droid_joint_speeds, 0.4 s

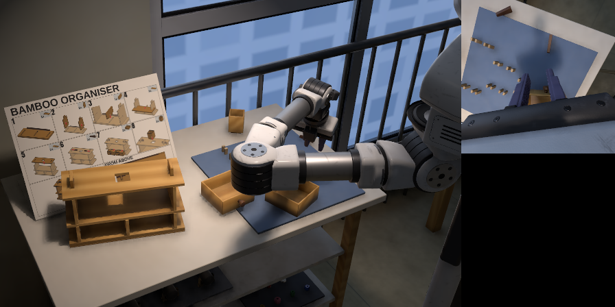R joints -46 88 93 132 99 67 -8, 603 -205 135, 12 -37 -92, -98 -20 -5, 30. Torso joints 622. Base. Camera -19 1070 1081, 47 -67 -58, -80 -60 3

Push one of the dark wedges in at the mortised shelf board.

[0.44, -0.06, 0.12, -0.33, -0.19, 0.01, 0.59, 0.73, 0.000, 0.000, 0.000, 0.000]
